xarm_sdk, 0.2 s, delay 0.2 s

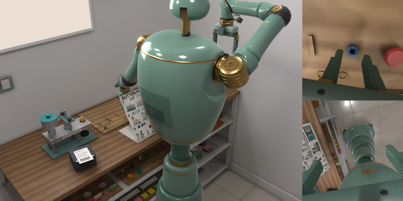R 347 26 582, 0 0 -100, 0 -100 0, 110. L 164 663 55, 0 0 -100, 98 -19 0, 34. Base. Camera -934 -829 1113, 58 65 -48, 73 -68 -3
right.set_servo_cartesian([346.9, 25.9, 581.9, -180.0, 0.1, 0.0])
right.set_gripper_position(850)
left.set_servo_cartesian([164.2, 662.8, 54.7, -179.9, -0.1, 79.3])
left.set_gripper_position(263)
base.move(0.0, 0.0, 0.0)

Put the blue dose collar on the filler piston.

right.set_servo_cartesian([347.0, 26.0, 581.8, -180.0, 0.1, 0.0])
left.set_servo_cartesian([164.6, 662.7, 28.5, -179.9, -0.1, 79.3])
